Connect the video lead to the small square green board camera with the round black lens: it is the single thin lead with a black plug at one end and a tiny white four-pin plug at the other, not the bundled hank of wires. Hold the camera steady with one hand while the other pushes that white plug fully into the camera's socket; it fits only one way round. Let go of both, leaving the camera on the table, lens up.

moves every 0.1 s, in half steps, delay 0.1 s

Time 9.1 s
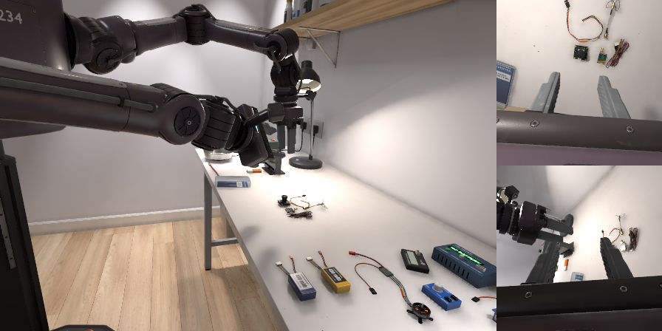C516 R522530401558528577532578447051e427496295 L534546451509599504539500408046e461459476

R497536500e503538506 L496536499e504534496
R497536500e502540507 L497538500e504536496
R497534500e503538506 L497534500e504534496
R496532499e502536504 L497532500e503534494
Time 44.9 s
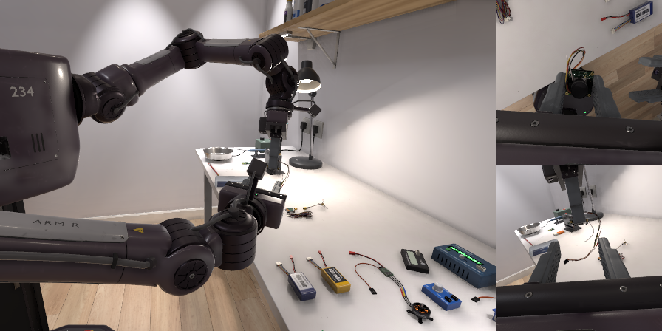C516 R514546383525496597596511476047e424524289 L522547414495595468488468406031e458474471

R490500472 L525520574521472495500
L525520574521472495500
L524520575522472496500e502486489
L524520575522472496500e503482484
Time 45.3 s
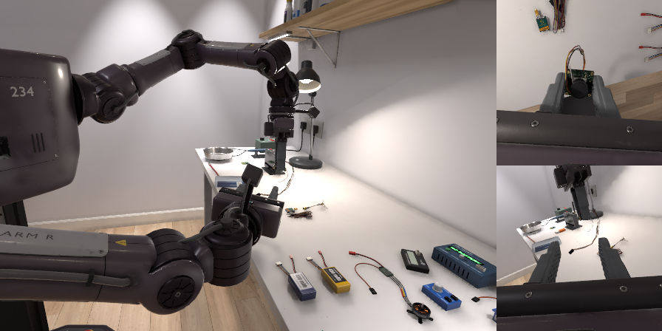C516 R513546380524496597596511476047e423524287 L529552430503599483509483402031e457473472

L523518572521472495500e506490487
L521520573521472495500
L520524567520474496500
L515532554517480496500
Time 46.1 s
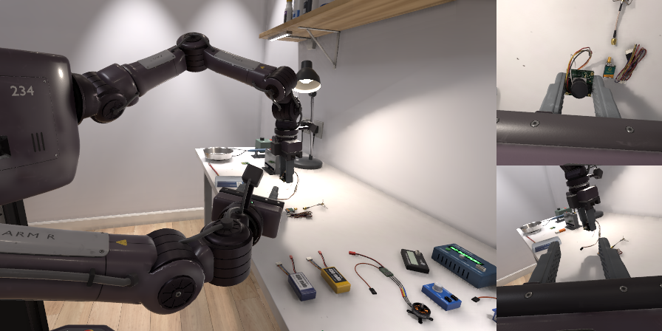C516 R513546380524496597596511476047e423524287 L536571451508600505534502406031e462477470

L497556497
L497538497
L496518499
hold
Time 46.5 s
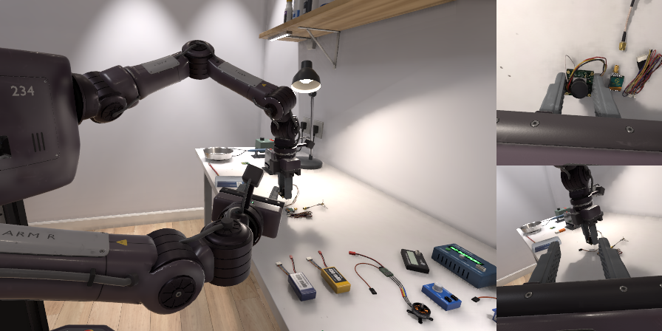C516 R513546380524496597596511476047e423524287 L536581451509599505534502406031e464481470

hold
hold
L497506503
L495516506500498500500
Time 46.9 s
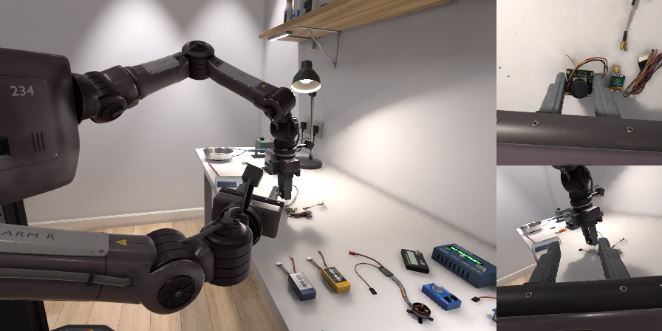C516 R513546380524496597596511476047e423524287 L536581451509599505534502406031e464481470

L495522506
L495522506
L494516503
L497508500
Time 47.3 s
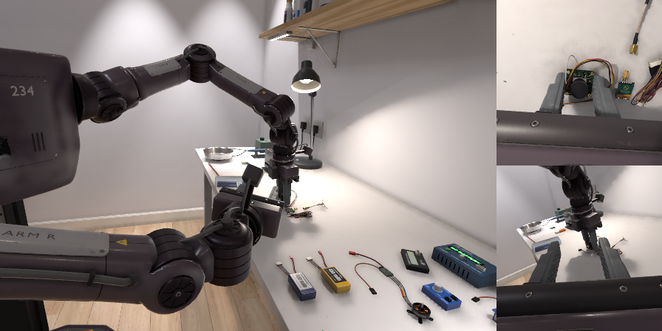C516 R513546380524496597596511476047e423524287 L535586452509600505535502406031e465484471

hold
hold
hold
hold
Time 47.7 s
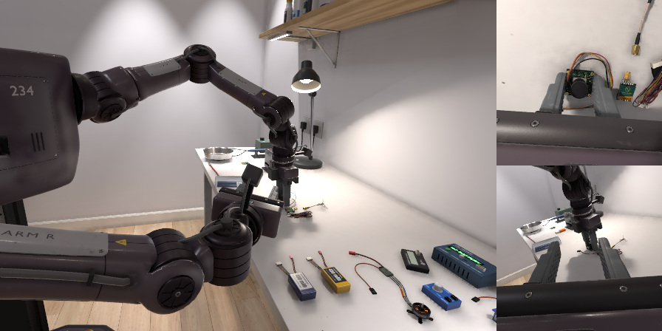C516 R513546380524496597596511476047e423524287 L535587452509599505535502406031e465484470

hold
hold
L497498500500500500515
hold
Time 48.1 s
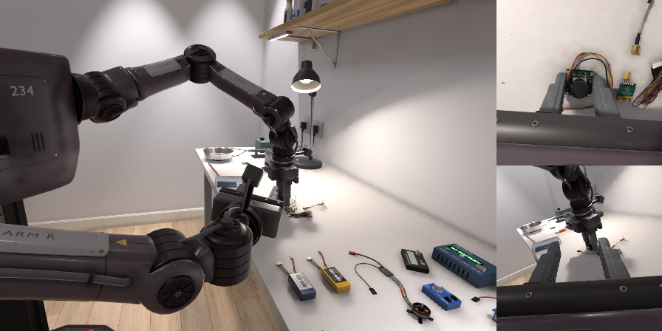C516 R513546380524496597596511476047e423524287 L535587452509599505535502406031e465484470

hold
hold
hold
hold
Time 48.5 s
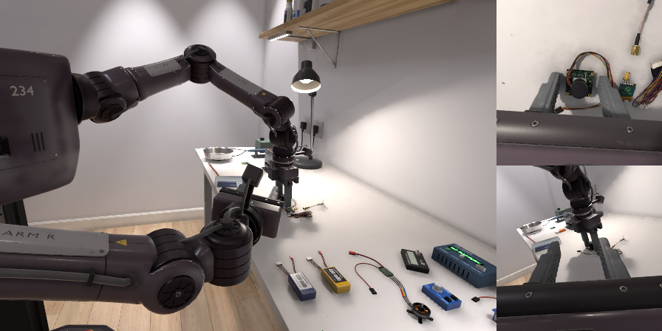C516 R513546380524496597596511476047e423524287 L536587452509600505535502406046e465484470

hold
L497486500
L496468499
L496448499
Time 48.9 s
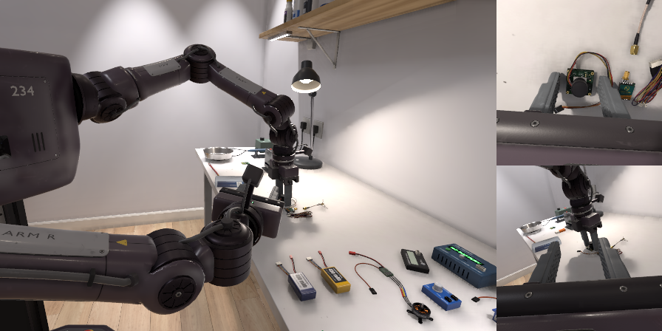C516 R513546380524496597596511476047e423524287 L535584452509600505535502406046e464483471

L493436499
L480426495
L467422492
L464432492
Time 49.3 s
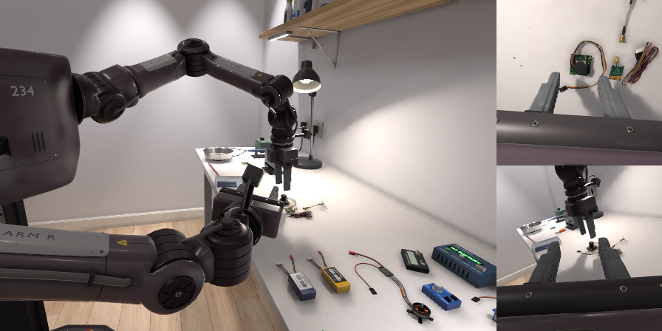C516 R513546380524496597596511476047e423524287 L532568451509599505535501406046e458478474

L470450494
L481474497
hold
L497498500
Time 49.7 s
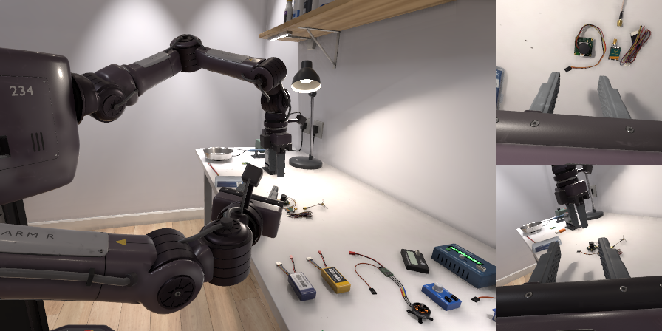C516 R513546380524496597596511476047e423524287 L528562450509599505535502406046e455476476

hold
hold
hold
hold
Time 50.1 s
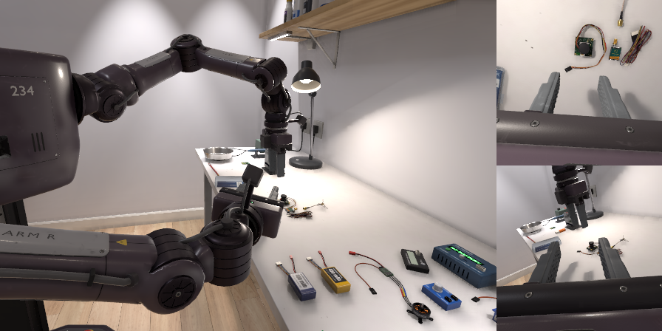C516 R513546380524496597596511476047e423524287 L528562451509600505535502406046e455476476

hold
hold
hold
hold
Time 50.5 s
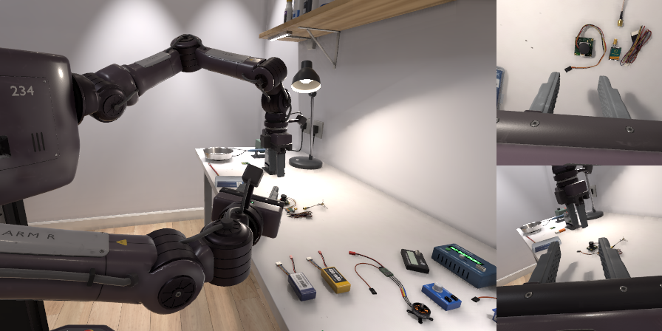C516 R513546380524496597596511476047e423524287 L528562451509600505535502406046e455476476

done
